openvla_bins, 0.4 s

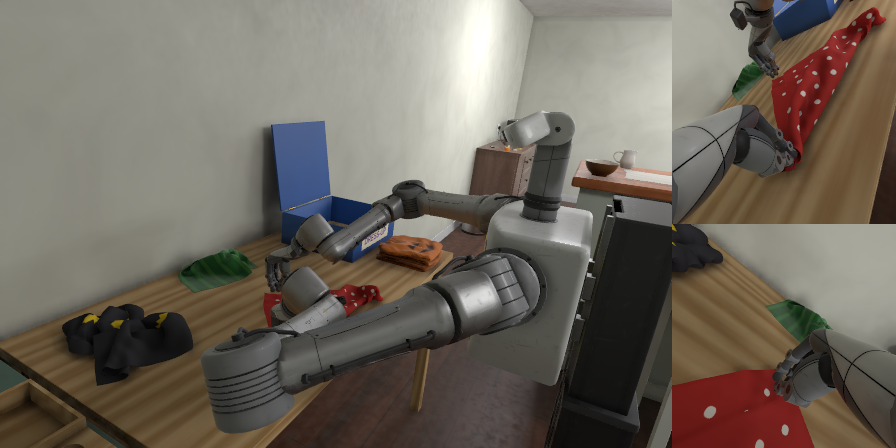R -176 188 1341, -10 94 32, -86 -24 46, 0, tips 18 45 133, 26 59 136, 6 56 135, -11 58 132. L -109 291 1059, -7 95 31, 42 31 -85, 0, tips 18 -49 133, 28 -56 136, 5 -50 135, -11 -52 131. Base. Camera 1426, 7 -95 -31

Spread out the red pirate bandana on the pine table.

125 131 126 127 149 135 129 126 112 127 127 144 126 128 143 127 128 142 127 128 128 128 128 128 128 0 128 128 128 128 128 128 128 128 128 128 128 128 128 128 128
